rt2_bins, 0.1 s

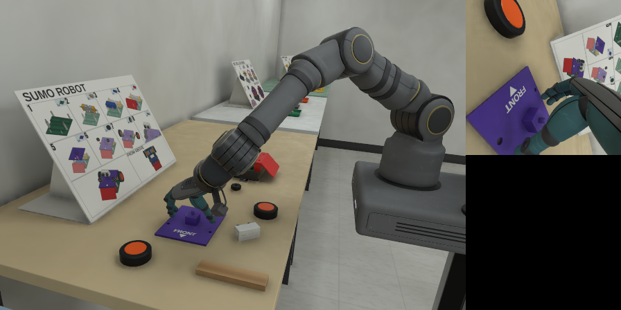R 513 280 27, 1 -43 -90, 100 1 0, 76, tips 13 -8 104, 18 81 106, 3 80 105. Base. Camera 263 868 378, 26 -91 -32, -96 -29 5

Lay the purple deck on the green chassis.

0 128 128 128 128 128 128 69 128 128 128 128 124 128 128 125 128 128 128 128
